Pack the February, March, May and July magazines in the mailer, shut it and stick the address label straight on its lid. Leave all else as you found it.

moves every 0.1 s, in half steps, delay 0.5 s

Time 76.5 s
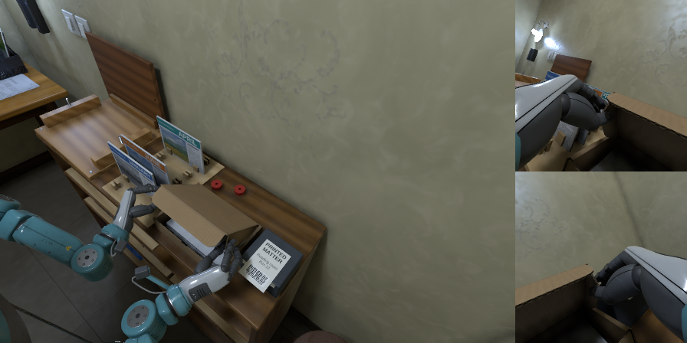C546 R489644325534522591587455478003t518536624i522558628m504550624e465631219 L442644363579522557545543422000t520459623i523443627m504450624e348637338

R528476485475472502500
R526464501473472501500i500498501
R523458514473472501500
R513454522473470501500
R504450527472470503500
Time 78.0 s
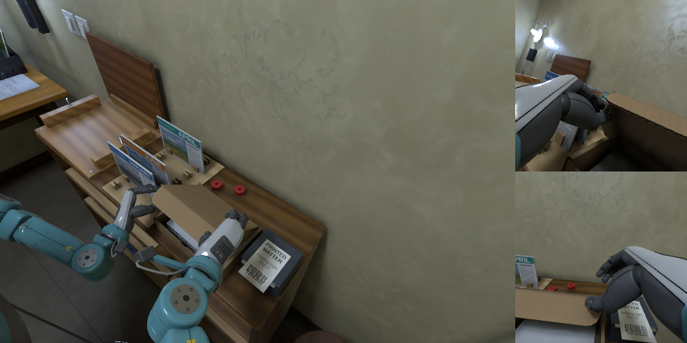C546 R482625329479573565575470558043t515518625i521576625m504575626e493591213 L442644363579522557545544422000t520459623i521443627m504450624e349637338

R483520496
R492514494
R498508496
hold
hold
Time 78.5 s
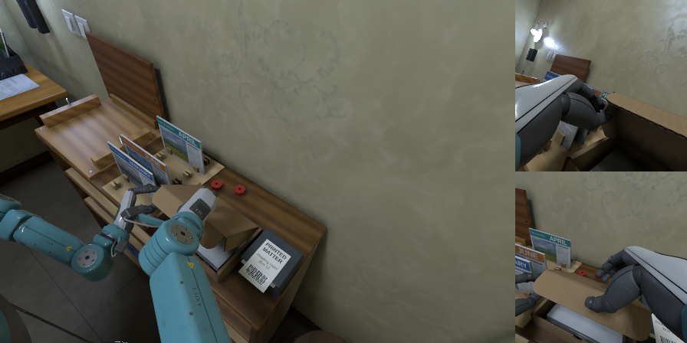C546 R466630342467584543561484578043t515518625i521576625m504575626e494585234 L442644363579522557545544422000t520459623i521443627m504450624e349637338

L501502498t500491496i499512496
Rt499500500m499499500 L500502497t500497499i500504499
L495502491t500501500i500499500m500499500
Rm499499499 L487502481500502503500t500501500i500499500m500498500
L472496468499504504500t500502500i500499499m500498500
L460488461498508509500t500503500i500499499m500497500e460500508
L456468463496514515500t499506500i499493499m500493500e448492524
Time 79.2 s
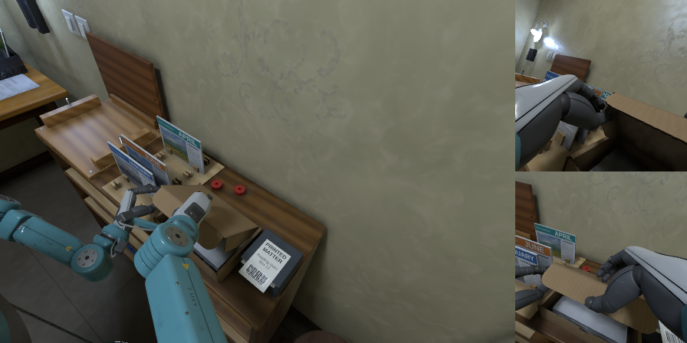C546 R463633341466584542560485579044t515518624i521576625m505576626e493586234 L442644363579522557544544422000t520459624i521443627m504450624e349637338

L464448475495520522500t497509501i499492499m500490501e448482537
L481432497491524526500t497507501i500495499m500491502e462472549
Rt499501499 L505422519491526526500t497504500i500500499e484464560
Rm501499500 L530428538493526528500t498502500m500497501e506456565
L550444552493526528500e521450565
